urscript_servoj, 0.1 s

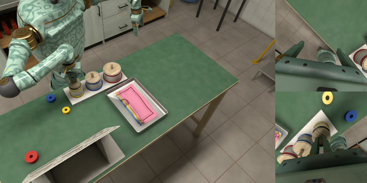R joints 97 61 -81 140 -125 118 -86, 342 -223 972, 0 0 -100, -81 -58 0, 13. L joints 82 67 -55 121 132 -131 -73, 450 330 1016, 18 3 -98, 17 -99 0, 110. Torso joints 276. Base. Camera 997 -743 1905, -26 54 -80, 87 49 5
servoj([1.7014, 1.0569, -1.4105, 2.4419, -2.1792, 2.0518, -1.4976]) # right
rq_move(225) # right
servoj([1.4302, 1.1741, -0.9624, 2.1139, 2.2969, -2.2863, -1.2779]) # left
rq_move(0) # left
set_torso([0.276])
set_base([0.000, 0.000, 0.0000])

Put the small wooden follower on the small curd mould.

servoj([1.6999, 1.0586, -1.4118, 2.4416, -2.1808, 2.0502, -1.4991]) # right
rq_move(240) # right
set_base([0.000, 0.000, 0.0004])
